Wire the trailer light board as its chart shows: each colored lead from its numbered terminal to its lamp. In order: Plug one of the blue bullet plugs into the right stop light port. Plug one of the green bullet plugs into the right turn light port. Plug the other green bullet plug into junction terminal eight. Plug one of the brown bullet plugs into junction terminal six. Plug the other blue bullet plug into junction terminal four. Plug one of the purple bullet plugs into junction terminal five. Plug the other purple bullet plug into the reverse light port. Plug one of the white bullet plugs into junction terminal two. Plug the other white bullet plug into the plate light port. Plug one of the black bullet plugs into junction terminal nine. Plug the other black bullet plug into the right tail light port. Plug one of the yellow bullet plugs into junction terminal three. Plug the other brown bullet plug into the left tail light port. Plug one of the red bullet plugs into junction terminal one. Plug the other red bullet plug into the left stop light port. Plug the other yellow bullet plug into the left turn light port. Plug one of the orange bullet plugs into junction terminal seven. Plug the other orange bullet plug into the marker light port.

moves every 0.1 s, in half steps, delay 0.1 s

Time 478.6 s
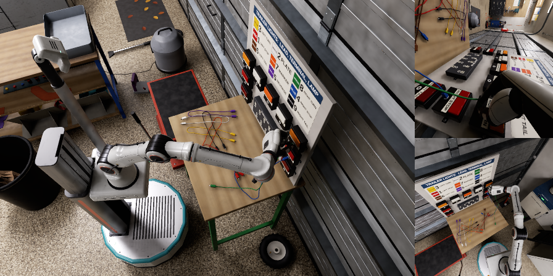C558 R576800430582551527469500595000t517556675i527582680m509564589r486561579l469559572e436760407

R494500501500500500500t509526490
hold
hold
Rt510527489
hold
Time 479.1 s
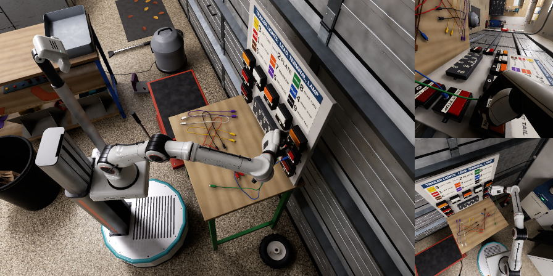C558 R576800431582551527469500595000t517556675i527581680m509564589r486561579l469559572e435759407

hold
R496500502t509522492i500475490
Rt503508498i499491497
Rt500499500i500501500
R498498501t500499500i501501500
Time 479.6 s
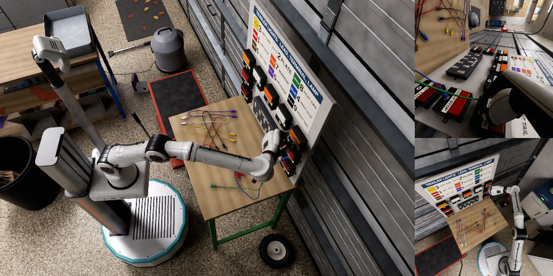C558 R576800431582551527469500595000t517555675i526582680m509564589r486561579l469559572e435759407

R498498501t501499500i501502500
R496498500t501498500
R478490495t501495500i499505500m500499502r500499501l500499501
R455482486t503491500i497505499m500499508r500498506l501498505
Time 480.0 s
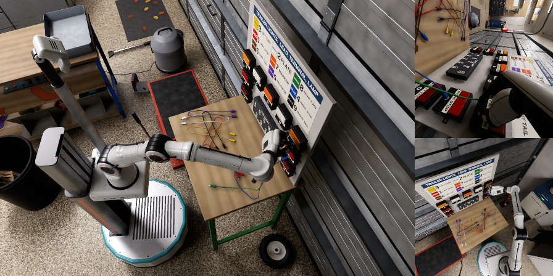C558 R575800431582551527469500595000t517552675i527584680m509564589r486561579l469559572e435759407

R433478477t504492501i496503499m500499508r500498505l501496506
R420482472497500504500t503496501i496501499m500500509r500498509l501498508
R413486471487494502500m499500508r500499506l500499504
R413488471479484497500i499499499m499499507r500500505l501500502
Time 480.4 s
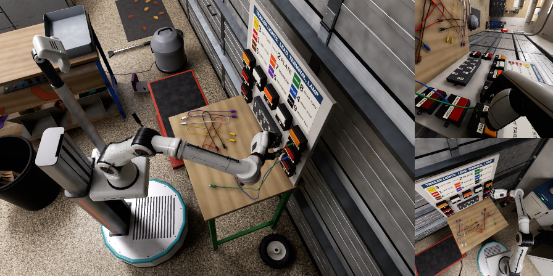C558 R561796426582551526469501595010t520544676i523588679m509562599r486558587l469556579e424747407

R425494474473478495500t501501500r500500503l501500502
R440498478472476493500i499499500m500500503r500500503
R449502482472474493500l500500502
R450506484472474493500r500499502l500500503
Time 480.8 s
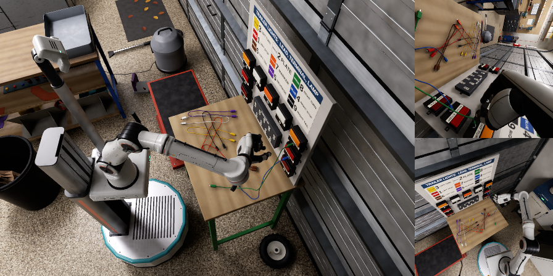C558 R546795420581551529455521587008t521545676i522588678m509562605r486558592l470556582e414739408

R451510486473472495500
R452510488473470495500r500499501
R455516489476470496500
R456520492477470498500
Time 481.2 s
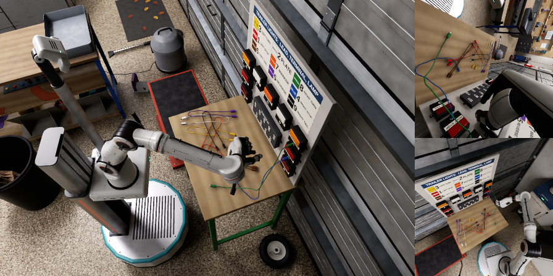C558 R535798418577553535441540570008t521545676i522587678m509562606r486557593l469556584e410736409

R459522493478470500500
R460524495478468500500
R462526496479468501500
R466528499481466502500
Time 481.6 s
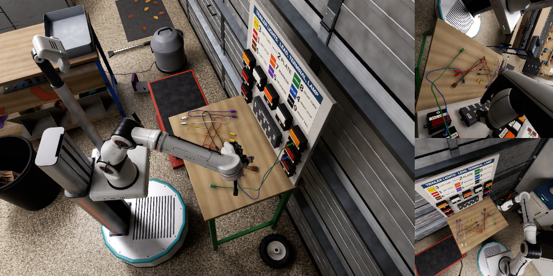C558 R526803417569558544428551547008t521545676i522587678m509562606r486557594l469556584e408735410

R469528500483466502500
R469530500483466502500
R469528500484466503500
R469528500485466505500
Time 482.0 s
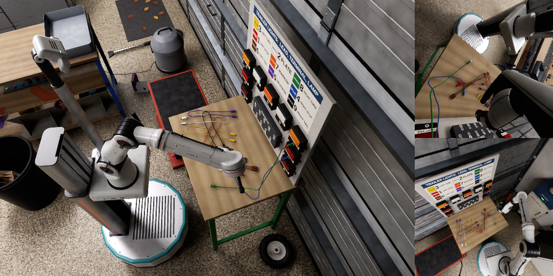C558 R519810417556565552419554520008t521545676i522587678m509562606r486557594l469556584e410736411

R470528499485466505500
R474526501487468504500
R483516502491480504500
hold
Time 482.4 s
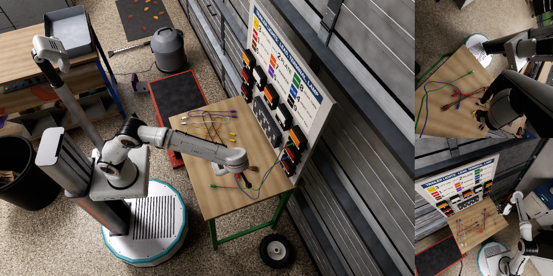C558 R513817418541571557415553494008t521546676i522587678m509562606r486557594l469556584e412737412

R496498500
hold
R496500500500498500500
R487510500495486503500
R479522501492472506500
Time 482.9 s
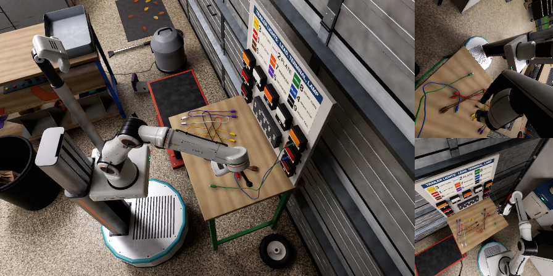C558 R512817418539572557415552493008t521545676i522587678m509562606r486557594l469556584e413738412

R475528503490464507500
R474528501490464507500
R472526502489466510500
R472526502490466511500
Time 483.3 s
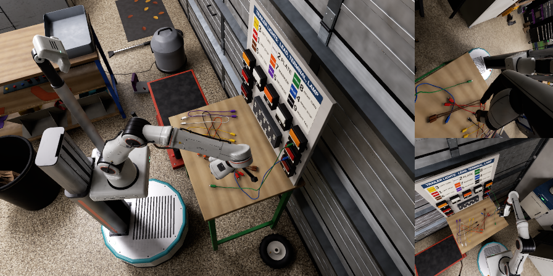C558 R506823418522578559417547469008t521545676i522587678m509562606r486557594l469556584e416740414

R476526501490464511500
R477526502493466512500
R478528504493466512500
R479532503494466514500
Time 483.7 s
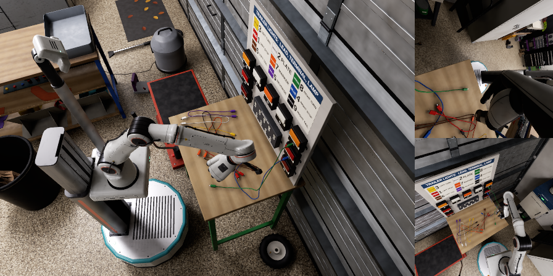C558 R500829418499582557425537445008t521546676i522587678m509562606r486557594l469556584e420742417

R482530504494466514500
R484530503494466514500
R487532504493466517500
R487534504493468517500
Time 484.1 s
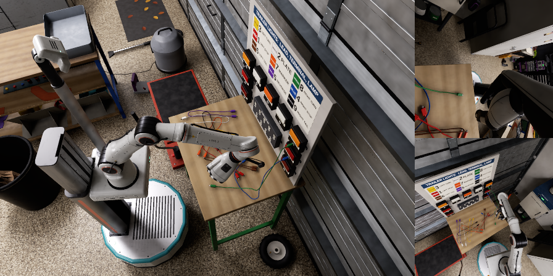C558 R495836419476583550439527425008t521546676i522587678m509562606r486557594l469556584e426747420

R489536505494468516500
R491534504495468518500
R494536505493468519500
R494538505493470519500
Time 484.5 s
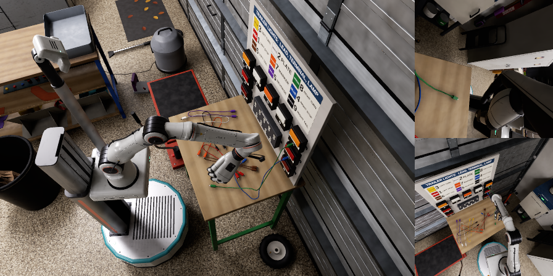C558 R491844419453580537457516411008t521546676i522587678m509562606r486557594l469556584e433753425

R496536506495470518500
R498538505496470520500
R498542505494470520500
R499546507494472520500
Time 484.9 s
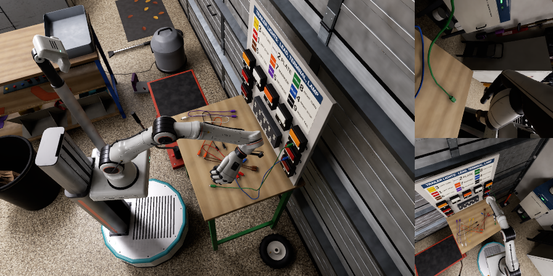C558 R490852419434572521477508403008t521546676i522587678m509562606r486557594l469556584e439762430

R501546506495474518500
R502550504494478516500
R501556502496484515500
R499558503497488512500
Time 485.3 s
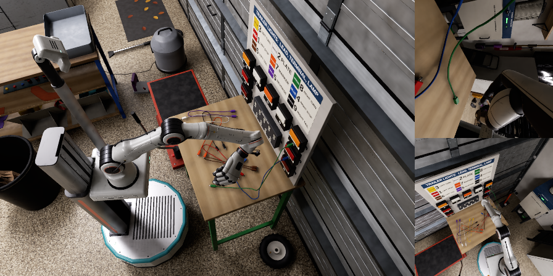C558 R490862420421561504496502400008t521546676i522587678m509562606r486557594l469556584e445774436

R498550501
R498538501500498500500
R499520498
hold
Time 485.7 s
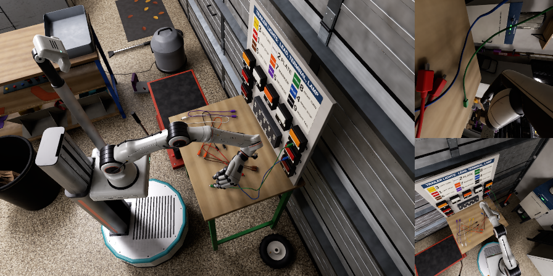C558 R490873420417556499502500400008t521546676i522587678m509562606r486557594l469556584e449784438

hold
hold
hold
hold
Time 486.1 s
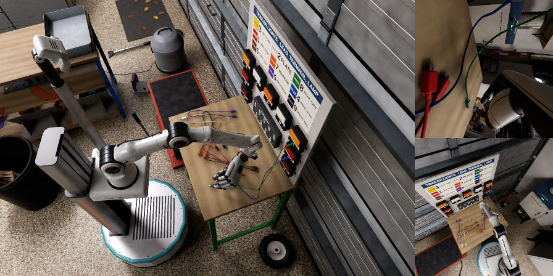C558 R490874420417556499502500400008t521546676i522587678m509562606r486557594l469556584e449784438

hold
R499500498
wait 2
R496498497
hold
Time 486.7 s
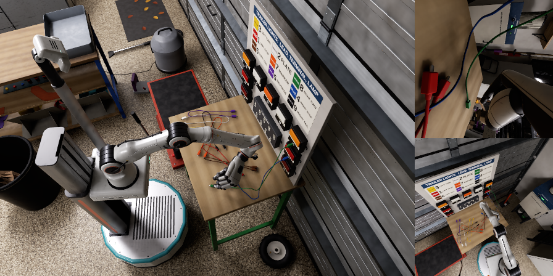C558 R490874420417556499502500400008t521546676i522587678m509562606r486557594l469556584e449784438

R497506499
R496520502498498501500
R494530501
R494532501500498500500
